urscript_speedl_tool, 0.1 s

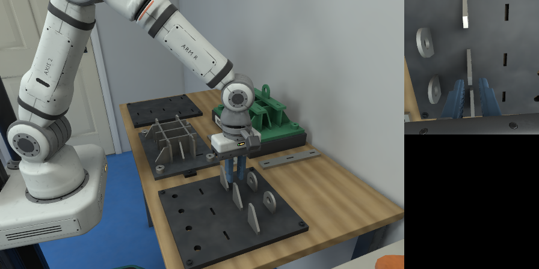R 69 439 581, -1 100 0, -93 0 -37, 20. Base. Camera 527, -2 48 88, 100 3 0

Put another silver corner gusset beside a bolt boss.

speedl(in_tool([0.000, 0.000, 0.000, 0.00, 0.00, 0.00]), a=5)
rq_move(210)
set_base([0.000, 0.000, 0.00])
